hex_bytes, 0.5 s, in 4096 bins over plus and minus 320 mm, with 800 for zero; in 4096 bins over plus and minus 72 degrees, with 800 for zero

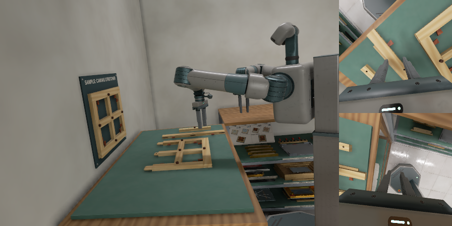R 475 340 1668, -1 100 0, 100 1 -3, 33. L 174 392 1600, 1 100 -1, -60 0 -80, 52. Base. Camera 1314, -2 17 98, 99 12 0

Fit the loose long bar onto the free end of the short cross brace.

800800800800800800BE078B7FA8617FC8005EC980800800800
